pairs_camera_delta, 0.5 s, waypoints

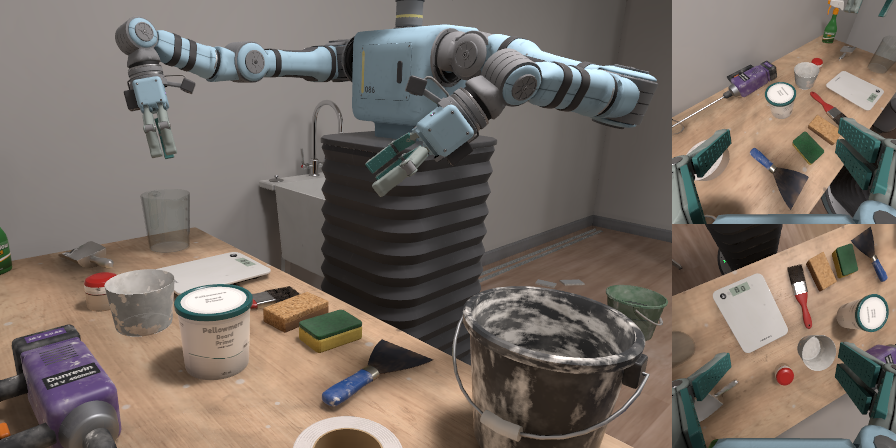R -330 -131 1001, 21 97 14, 24 9 -97, 120. L 56 -59 732, -78 60 19, 5 -25 97, 120. Camera 435, 1 -96 -28

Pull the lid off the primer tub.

R: position x=+39 y=-17 z=-47 rotation rx=-3.9 ry=+19.2 rz=-7.3 grip=+1 | L: position x=-92 y=+18 z=-17 rotation rx=-0.5 ry=+1.8 rz=+5.7
